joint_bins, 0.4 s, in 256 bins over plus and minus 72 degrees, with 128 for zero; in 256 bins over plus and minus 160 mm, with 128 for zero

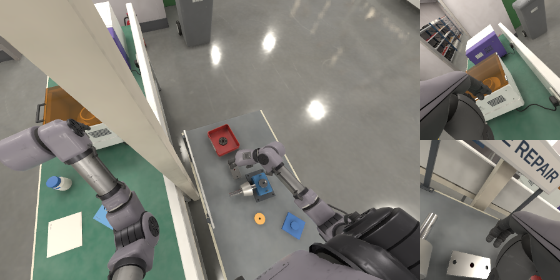R joints -18 21 109 51 -67 -58, 329 -275 108, 1 1 -100, 53 85 2, 64, tips 15 7 124, 24 86 125, 5 86 125, -11 41 66, -27 37 59. L joints 37 -10 99 -10 -99 -2, 607 214 428, 0 0 -100, -100 0 0, 96, tips 15 12 123, 26 -105 124, 5 -106 125, -16 -106 122, -40 -102 103. Torso joints 675. Base. Head -30 66. Camera 211 -30 945, 35 -20 -91, -50 -87 0

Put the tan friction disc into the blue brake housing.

103 133 144 131 135 118 170 128 128 128 128 128 128 128 128 128 128 128 128 128 128 128 128 128 128 128 128 128 255 128 128 128 128 128 128 128 128 128 128 128 128 128 128 128 128 128 128 128 128 128
